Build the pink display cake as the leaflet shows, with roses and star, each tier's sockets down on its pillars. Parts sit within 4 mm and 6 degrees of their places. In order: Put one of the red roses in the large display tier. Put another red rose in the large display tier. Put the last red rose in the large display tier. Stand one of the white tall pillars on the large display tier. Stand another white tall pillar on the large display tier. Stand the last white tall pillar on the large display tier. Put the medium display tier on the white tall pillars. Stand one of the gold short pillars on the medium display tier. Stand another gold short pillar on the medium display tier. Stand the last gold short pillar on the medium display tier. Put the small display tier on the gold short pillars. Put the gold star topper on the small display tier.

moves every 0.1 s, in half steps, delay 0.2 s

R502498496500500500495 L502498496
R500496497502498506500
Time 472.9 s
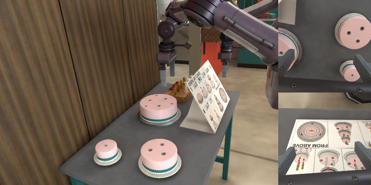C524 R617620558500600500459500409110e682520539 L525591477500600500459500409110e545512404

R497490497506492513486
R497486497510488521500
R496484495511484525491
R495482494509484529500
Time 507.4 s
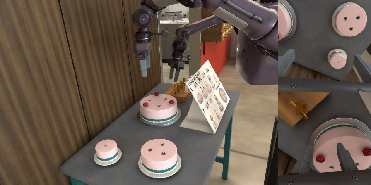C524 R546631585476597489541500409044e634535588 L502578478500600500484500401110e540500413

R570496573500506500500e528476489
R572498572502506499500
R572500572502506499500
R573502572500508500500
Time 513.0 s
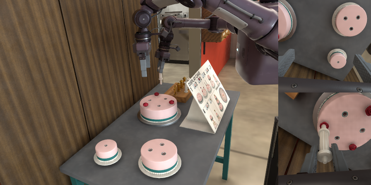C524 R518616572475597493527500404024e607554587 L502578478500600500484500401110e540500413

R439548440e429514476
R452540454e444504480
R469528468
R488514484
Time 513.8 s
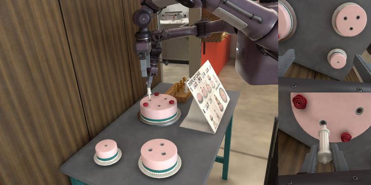C524 R503629557475597493527500404024e591557582 L502578478500600500484500401110e540500413

R502504499
R502508499
R502512499
R504518498
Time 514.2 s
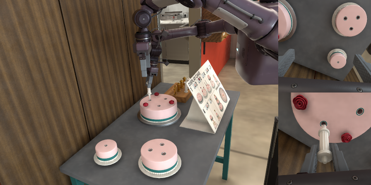C524 R502630558475597493527500404024e591557582 L502578478500600500484500401110e540500413

R503524496
R503528496
R501530497
R504528498
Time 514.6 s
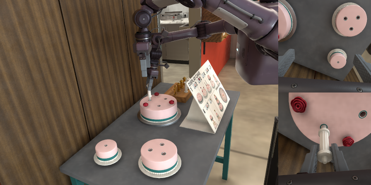C524 R502636558475597493527500404024e591559581 L502578478500600500484500401110e540500413

R504520498500500500520
R504510498
hold
R501498497
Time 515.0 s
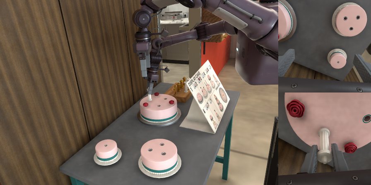C524 R503640558475597493528500404024e591561581 L502578478500600500484500401110e540500413

hold
hold
hold
hold
R503480496
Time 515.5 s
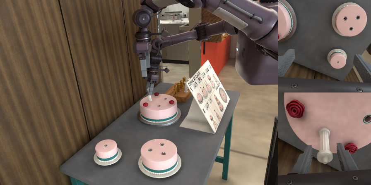C524 R502640558475597493527500404044e591561580 L502578478500600500484500401110e540500413

R504464498
R504450498
R505442502
R518446525
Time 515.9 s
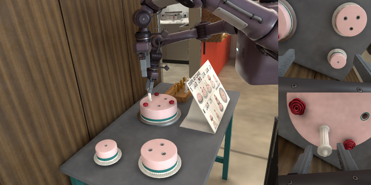C524 R503632558475597493527500404044e591559581 L502578478500600500484500401110e540500413

R536458547500498500500
R550474569500496500500
R556486577
R562496579500498500500
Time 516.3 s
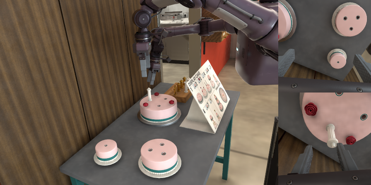C524 R511625570475597492529500404044e599554585 L502578478500600500484500401110e540500413

R563500578500498500500
R569506571500496500500
R576510564
R583514554
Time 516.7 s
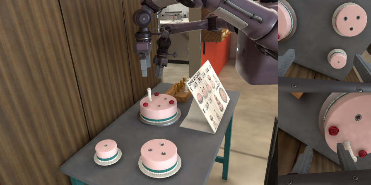C524 R523625585475597492531500405044e614549588 L502578478500600500484500401110e540500413

R588518547502498499500
R591524539500496500500
R593526534500496500500
R593526529
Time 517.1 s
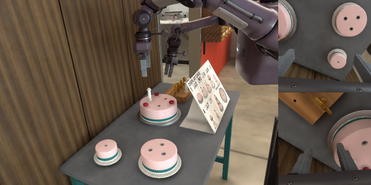C524 R541630597476597491533500406044e629541589 L502578478500600500484500401110e540500412

R595528524501498502500e551468487
R593530518e546470485
R587528516500498500500e533470486
R573524510e520478491
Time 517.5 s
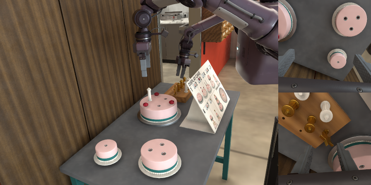C524 R564637603475596491534500406044e641532586 L502578478500600500484500401110e540500413

R547514506500498500500e513488494
R525506501e504498498
R509502500e503504501
hold
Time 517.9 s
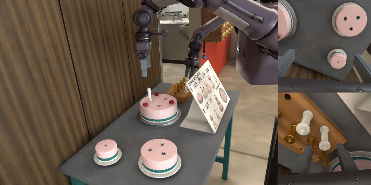C524 R573641605476597491536500407044e645528584 L502578478500600500484500401110e540500413

R501498497
R500500496
R484510490
R469524486
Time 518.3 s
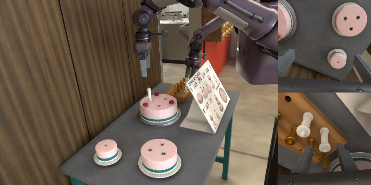C524 R573641605476597491536500407044e645529584 L502578478500600500484500401110e540500413

R471538489
R484544494
R494538496
R501528497
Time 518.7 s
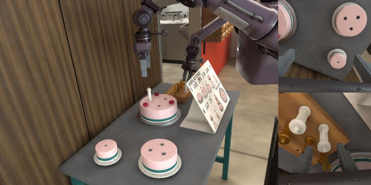C524 R567649603476597491536500407044e639534586 L502578478500600500484500401110e540500413

R505514497
R503502496
hold
R499498498500500500467
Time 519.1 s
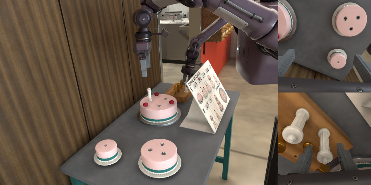C524 R567653603476597491536500407044e637536587 L502578478500600500484500401110e540500412

hold
hold
hold
hold
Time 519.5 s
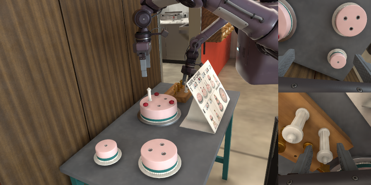C524 R567653603476597491536500407044e637536587 L502578478500600500484500401110e540500413

hold
hold
hold
hold
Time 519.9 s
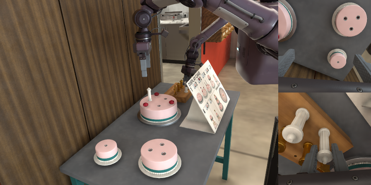C524 R567653603476597491536500407025e637536587 L502578478500600500484500401110e540500413

hold
R503482496
R503464496
R502448499
R500440496
R492430484
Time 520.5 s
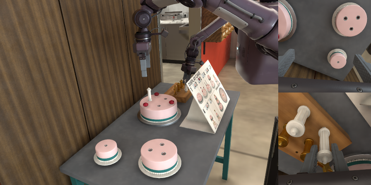C524 R567646603476597491536500407025e640533586 L502578478500600500484500401110e540500413

R478424468
R464424453
R457430441
R450440431
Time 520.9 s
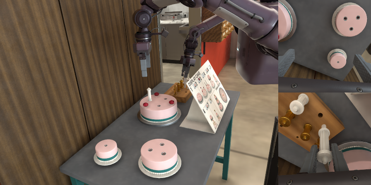C524 R561629596475597491535500406025e644530584 L502578478500600500484500401110e540500413

R445452424
R441466422
R439478418
R438488416
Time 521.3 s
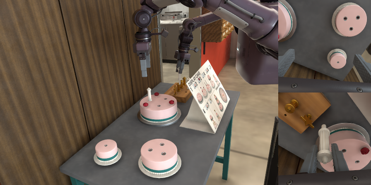C524 R550620582476597491535500406025e639533586 L502578478500600500484500401110e540500413

R438494416
R438502414
R438508414
R438516416
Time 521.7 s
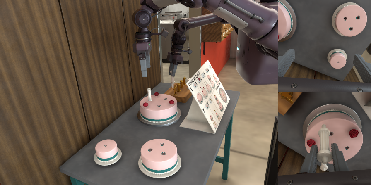C524 R536619563476597491535500407025e623544589 L502578478500600500484500401110e540500413

R440520420e405546485
R443526421e408540479
R445528426e412534473
R459526442e434516478
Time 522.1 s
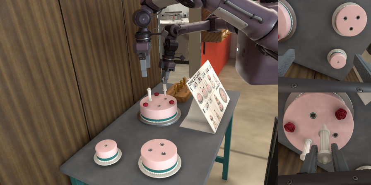C524 R522624546476597491536500407025e604554586 L502578478500600500484500401110e540500413

R473518462
R488508479
hold
hold
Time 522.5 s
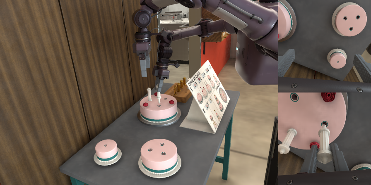C524 R515629537476597491535500407025e594557583 L502578478500600500484500401110e540500413

hold
R502502499
R500506500
R500508500
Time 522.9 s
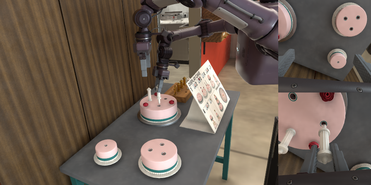C524 R515629537476597491536500407025e594557583 L502578478500600500484500401110e540500413

R501510497
R503518496
R504524498
R504530498
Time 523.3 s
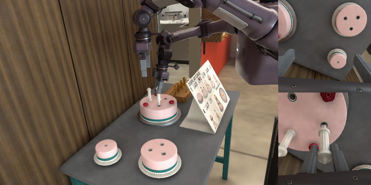C524 R515633537476597491536500407025e594558582 L502578478500600500484500401110e540500413

R501532497
R501528497
R501520497502500499519
R504508498
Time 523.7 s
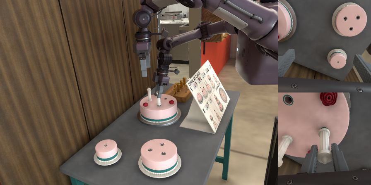C524 R515640537476597491536500407025e594560582 L502578478500600500484500401110e540500413

hold
hold
R501498497
hold
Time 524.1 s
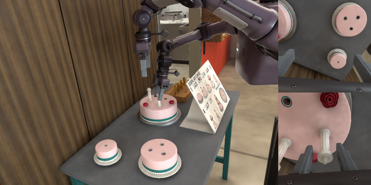C524 R515640537476597491536500407044e594561582 L502578478500600500484500401110e540500413

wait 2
R504482498
R504466498
R501450497
R501442502
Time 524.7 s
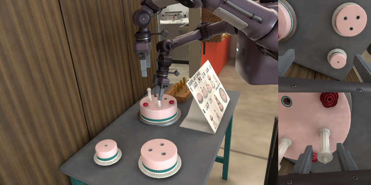C524 R515637537476597491536500407044e594560582 L502578478500600500484500401110e540500413

R506446528500504500500
R514458558500508500500
R517474583500508500500
R521486596500508500500
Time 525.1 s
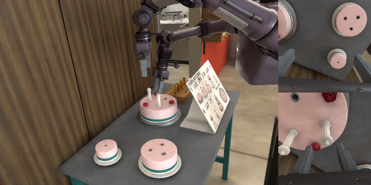C524 R516627542476597492534500406044e597555584 L502578477500600500484500401110e540500413

R530494596500508500500
R541498591500508500500
R552498586501508502500
R560498580501508502500
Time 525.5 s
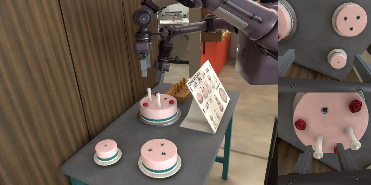C524 R521625562476597493528500404044e610550588 L502578478500600500484500401110e540500413

R568498574500508500500
R573498572500510500500
R578498567500508500500
R582498565500508500500
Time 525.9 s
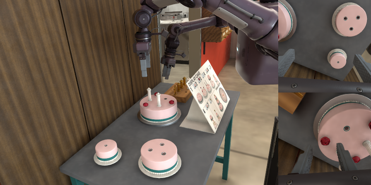C524 R534625581475597494522500402044e627542589 L502578478500600500484500401110e540500412

R582498561500508500500e562464486
R583500558500508500500e559472483
R583502558501508502500
R584506560501508502500
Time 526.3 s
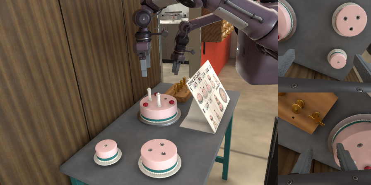C524 R554625597474597496515500401044e641533586 L502578478500600500484500401110e540500413

R585514557500510500500
R579524556500510500500
R570542549500510500500
R559556541502510499500
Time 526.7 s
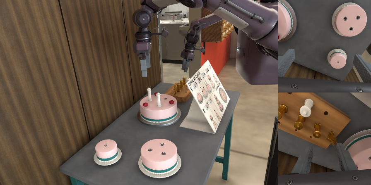C524 R570627609474596498509500400044e651527581 L502578478500600500484500401110e540500413

R538554524502508499500
R518542509500506500500
R507522501
hold
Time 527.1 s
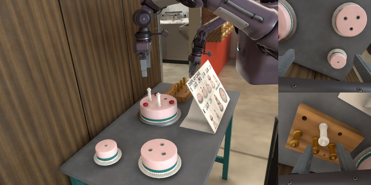C524 R580639617474597499502500400044e649528582 L502578478500600500484500401110e540500413

hold
hold
R481510498
R464524495502500499500
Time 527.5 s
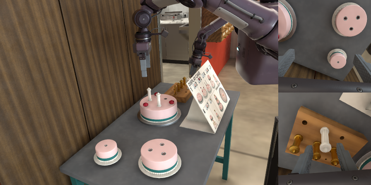C524 R580641617474596499501500400044e649528582 L502578478500600500484500401110e540500412

R469536495
R483542497
R496538497
R503528496
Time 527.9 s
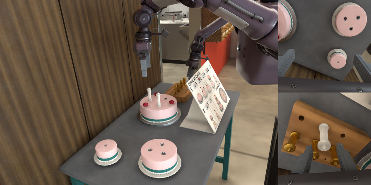C524 R574647616474597500501500400044e643533585 L502578478500600500484500401110e540500413

R504512498
R503502496
hold
R501498497500500500468
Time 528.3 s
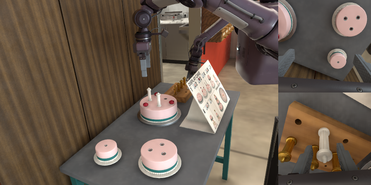C524 R574653616474597500501500400044e641534586 L502578478500600500484500401110e540500412

hold
hold
R501498497
hold
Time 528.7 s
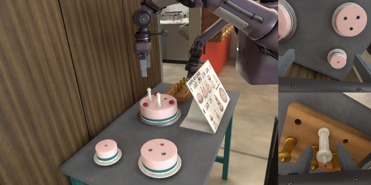C524 R574653616474597500501500400039e641534586 L502578478500600500484500401110e540500413

hold
hold
hold
R502482499
R502464499
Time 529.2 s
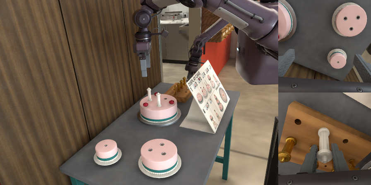C524 R574652616474597500501500400025e641535586 L502578478500600500484500401110e540500413

R503450496
R502440495500498500500
R491428485498496501500e526492490
R478420473498496501500e520492491
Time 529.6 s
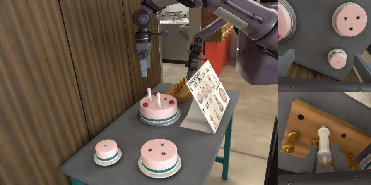C524 R574643616474597500502501400025e645531584 L502578478500600500484500401110e540500413

R467422458500494500500e511494495
R458428444500494500500
R445438435500494500500
R442452428500492500500
